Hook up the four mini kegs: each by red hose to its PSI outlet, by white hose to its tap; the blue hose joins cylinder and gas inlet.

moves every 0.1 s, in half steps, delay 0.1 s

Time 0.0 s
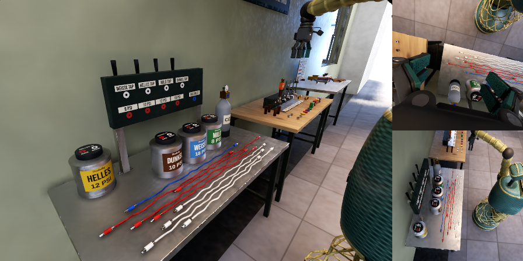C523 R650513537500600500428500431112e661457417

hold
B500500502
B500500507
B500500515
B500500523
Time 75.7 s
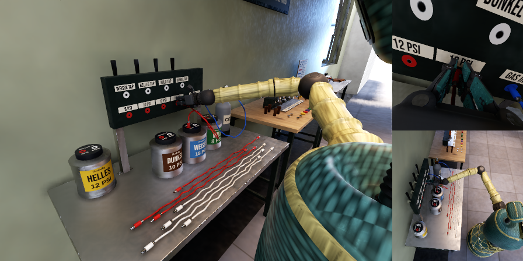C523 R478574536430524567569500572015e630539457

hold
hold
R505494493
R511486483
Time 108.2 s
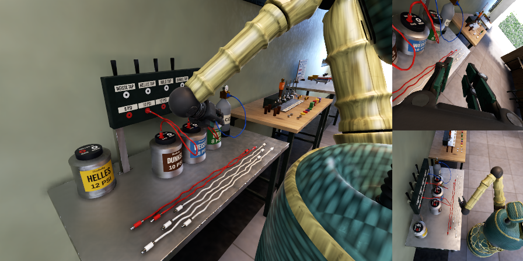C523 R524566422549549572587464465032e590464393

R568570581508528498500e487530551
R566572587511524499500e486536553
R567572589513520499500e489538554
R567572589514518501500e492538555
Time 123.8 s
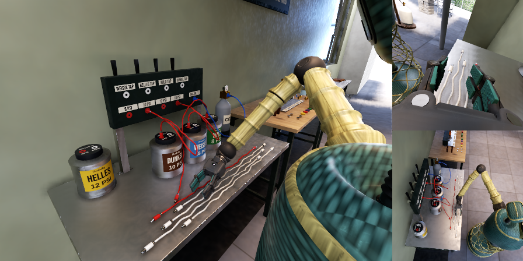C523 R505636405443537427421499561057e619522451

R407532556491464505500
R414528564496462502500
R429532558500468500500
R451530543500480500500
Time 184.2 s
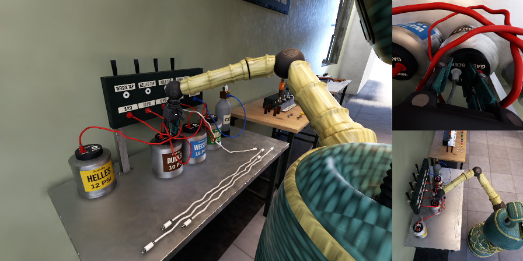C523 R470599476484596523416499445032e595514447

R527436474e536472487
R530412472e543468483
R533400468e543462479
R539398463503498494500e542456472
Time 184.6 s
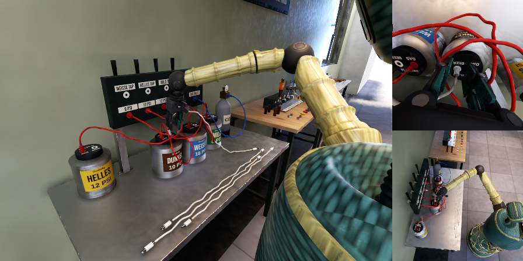C523 R475586472484596523417499445032e602509444

R551408451508494489500e539452467
R566438438514492481500e539450463
R583462427519490471500e538448456
R596480417520488466500e534448454
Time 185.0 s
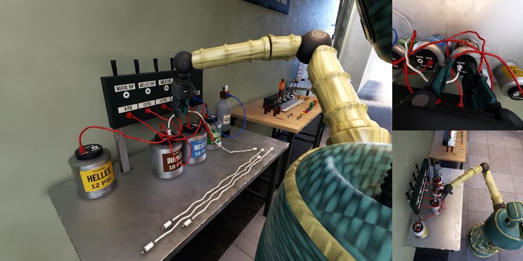C523 R486568461490595528419508442032e612499438

R600490413521488463500e530448451
R601496414520488462500e523450451
R602500423517490461500e519456455
R599512452514490460500e517470468
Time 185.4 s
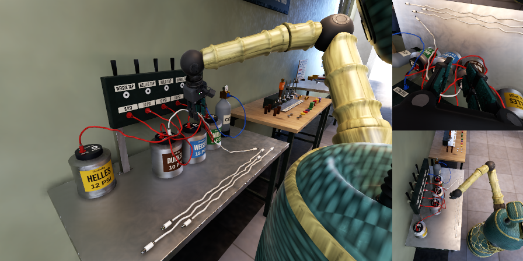C523 R507565443510590542430536439032e619488427

R596528488512490459500e515486485
R592548529508490461500e515506503
R588560561506490462500e517520518
R589568574504488461500e519530526
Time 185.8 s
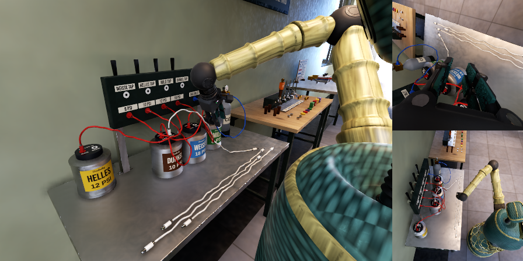C523 R528570440530580552448559438032e624485424

R588570577501488461500e520534528
R587568580499486462500e521536530
R586568581497486461500e523536529
R587570580492484461500e522536527
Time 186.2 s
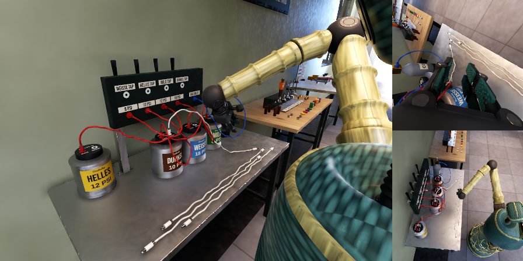C523 R547584456545569556473571435032e629492429

R587570580490484462500e522536524
R586568578489482460500e520534523
R586568578487480459500e514534522
R586568581484480459500e509530520
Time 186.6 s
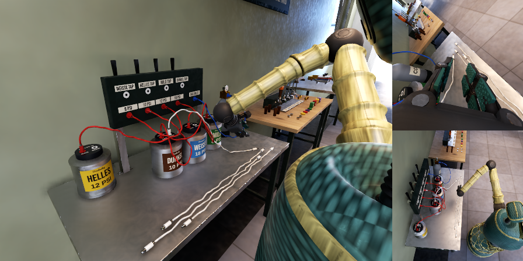C523 R566599473557559557501569428032e635500435

R586568581483480457500e503528519
R587570580482478455500e499528519
R587570580480476456500e495524519
R587568580479476457500e487522518
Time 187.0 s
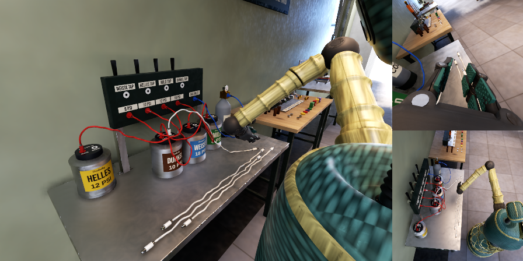C523 R585614490565548559532554422032e636506439

R586568578478474455500e481522520
R583566580477474454500e478524522
R578566580476476456524e470528524
R557560578478488464500e457536530
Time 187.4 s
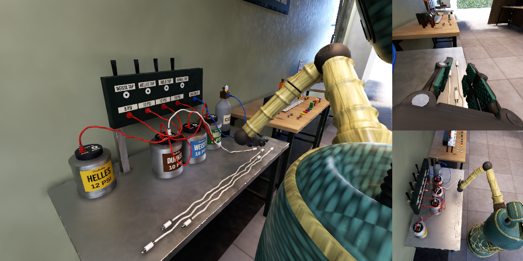C523 R603628507568537564559525423032e633511443

R528550576480504472500e442548536
R489538575486528483500e419562543
R459530571493546492500e386568542
R445530558498548496500e370566533
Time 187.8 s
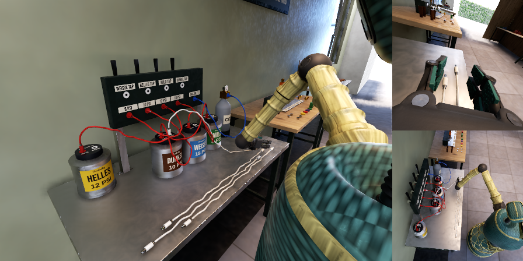C523 R610639523577531556558501419056e620521451

R448532542500540500500e394568527
R463528525501526502500
R483522511501514502500
R495512503
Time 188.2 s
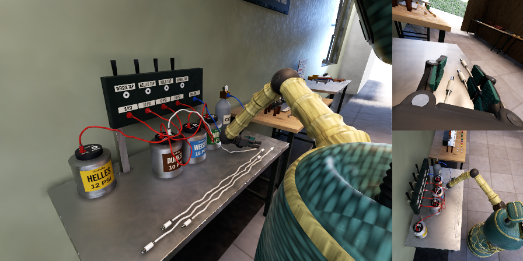C523 R601646533590531530531500405056e599535457

hold
hold
hold
R500500500
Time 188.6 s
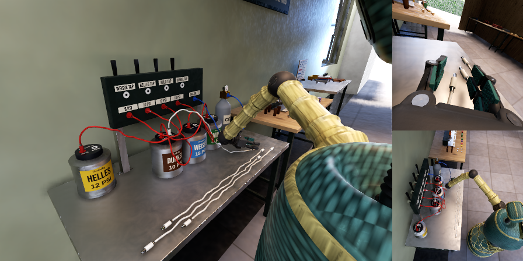C523 R600648533591531528530500404056e597537458

hold
R499502498500500500464
R499508498500502500500
R500516500
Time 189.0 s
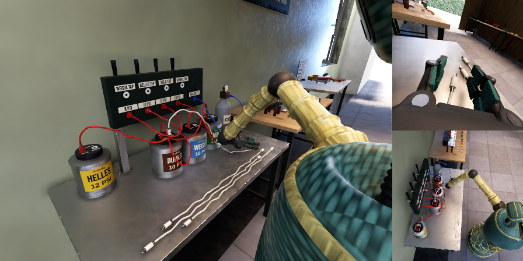C523 R600648533591531528529500404050e597537458

R500520500500502500500
R499520498
R499518498e498518505
R499516498500500500509
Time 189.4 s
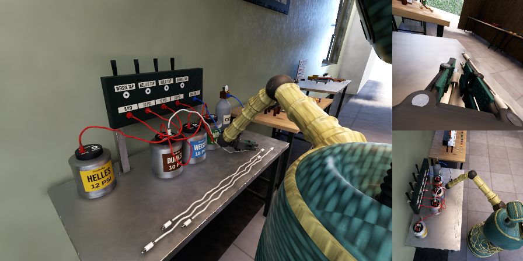C523 R600653533591531527528500404020e596541459

R502508499
hold
hold
hold
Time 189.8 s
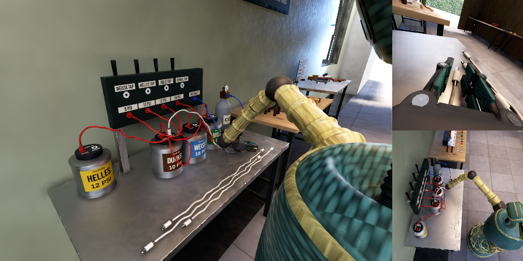C523 R599654533591531527528500404029e595542459

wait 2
R502502499498500501490
R502502499498500501490
R502502499500500500490
R501502497500500500481
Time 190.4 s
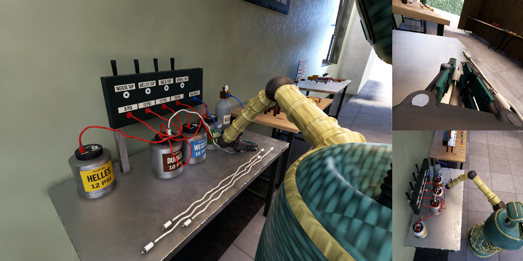C523 R600654534591531527528500404019e596542459

hold
hold
hold
hold
R501492497
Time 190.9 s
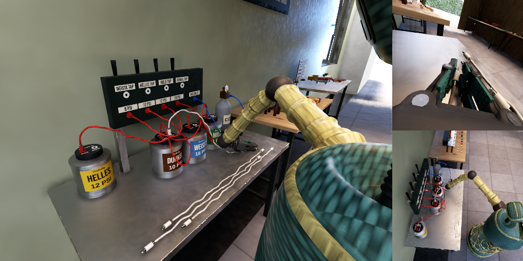C523 R600654533591531527528500404014e595542459

R503480494500496500500
R511466478500486500500
R518456458500472500500e546428479
R528456439500458500500e563412470
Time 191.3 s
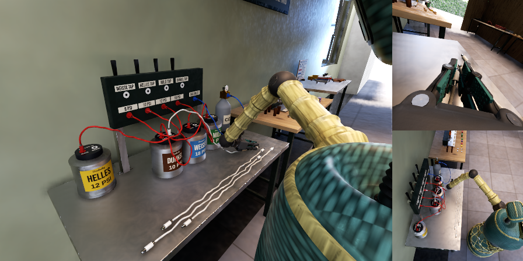C523 R601649530589531534536500407014e598537458

R534460424500448500500e567406461
R523456421496450500500e561406453
R502442428491458500500e552410449
R471422447488472500500e532414446
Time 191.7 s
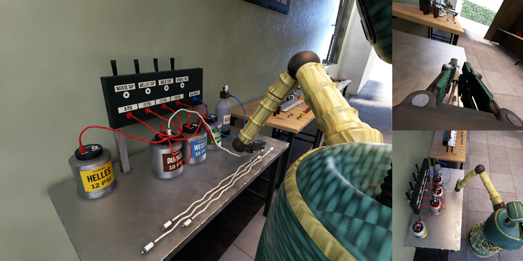C523 R606640515571532563567499426014e611517449

R448406465486486496500e513418445
R435396477485496494500e497424445
R428390481484498493500e485428444
R424388483487498489500e472432445
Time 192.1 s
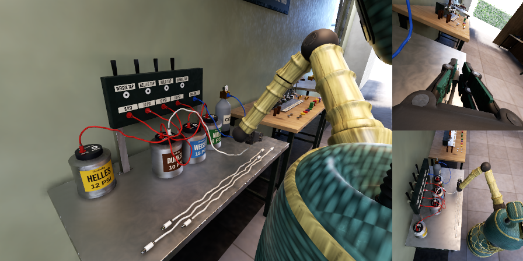C523 R595620508564538567574490434014e615499437

R424388483490498485500e461438446
R421390484492496482500e452444446
R422390483495492478500e448448447
R424390483495488475500e447450442
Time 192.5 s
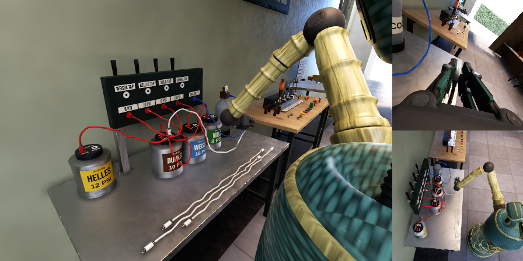C523 R579596504566535566575476438014e608485425

R424390483494486473500e451452440
R424388483494482473500e461452434
R424390483494476473500e476452431
R425394484495466475500e497454433
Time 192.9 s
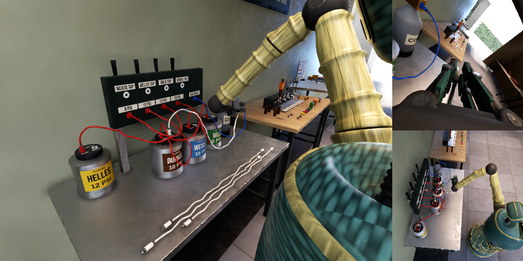C523 R562572501564526573575459449014e598474412

R421400489494460481500e517458436
R414418506492450486500e537470455
R403438524491442491500e554484477
R395466546489432497500e570504511
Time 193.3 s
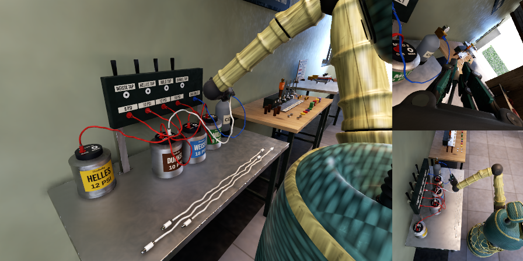C523 R544552500541523589581446477014e600466400

R388488562489422504500e587526541
R383500569489414509500e606548567
R381502570489408513500e616572589
R384502567491414516500e598588599
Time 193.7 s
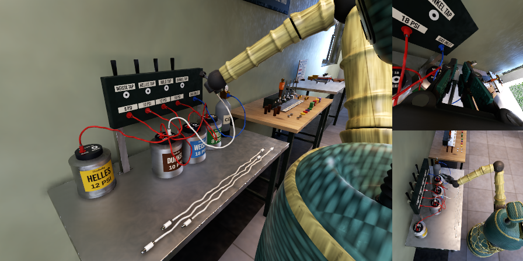C523 R520549514487530594581448528014e616470406

R390504565493426516500e562594600
R404504562497448511500e516578583
R425502555499470507500e483554560
R448500538e473534538
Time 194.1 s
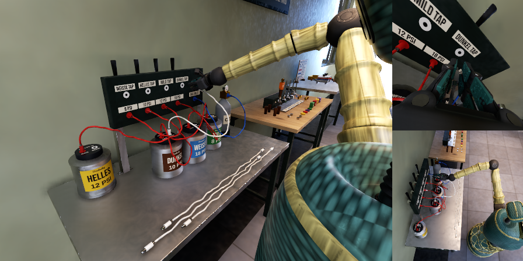C523 R498549528444531577564456564014e627486424

R470500524499496503500e475518521
R486502512
R493502504
hold
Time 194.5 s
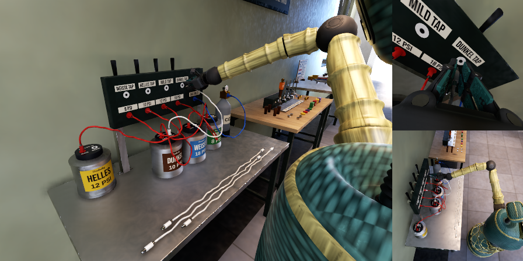C523 R492549533441530575562457566014e622490429

hold
hold
hold
hold
